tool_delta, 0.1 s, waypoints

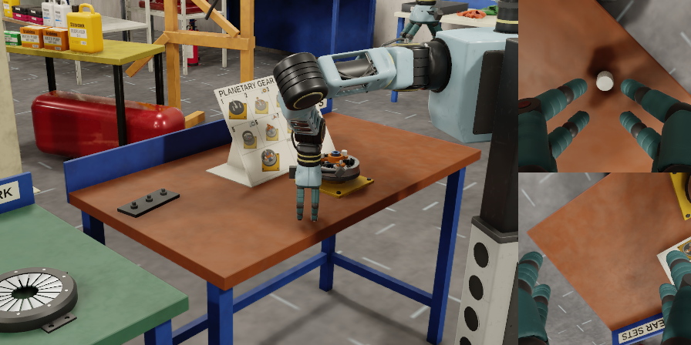R 498 359 1947, 0 100 0, -96 0 -27, 112, tips 19 -66 131, 19 66 131, -19 66 131, -19 -66 131. L 132 698 1497, 1 100 0, -7 0 -100, 30, tips 19 23 131, 19 -24 131, -19 -24 131, -19 24 131. Base. Camera 723, 0 37 93, 100 -1 0

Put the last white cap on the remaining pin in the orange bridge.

R501500499500500500500 L500500508500500501480t500489500i500512500m500511500r500489500 B500500500
